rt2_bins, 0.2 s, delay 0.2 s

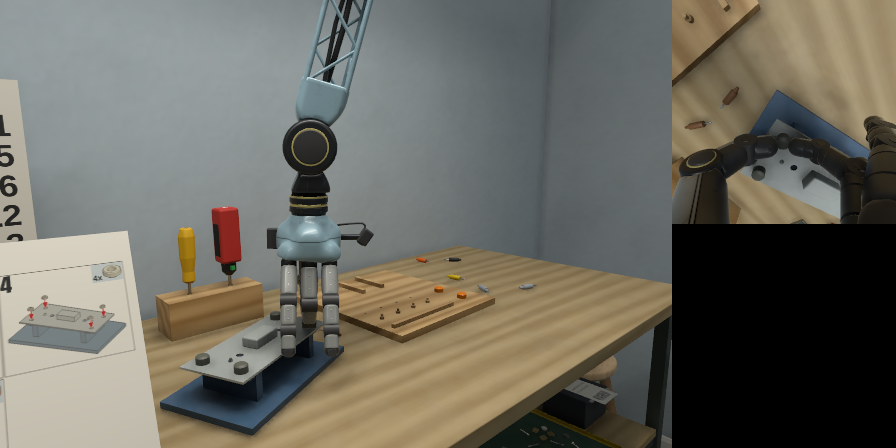R 666 -114 65, 2 2 -100, -50 86 0, 11, tips 0 -19 157, 30 108 169, 0 15 159, -30 108 169. Camera 296 537 349, 43 -89 -17, -90 -43 -2

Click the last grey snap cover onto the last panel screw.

0 127 127 128 128 128 128 231 128 123 129 128 128 128 128 134 130 128 128 128
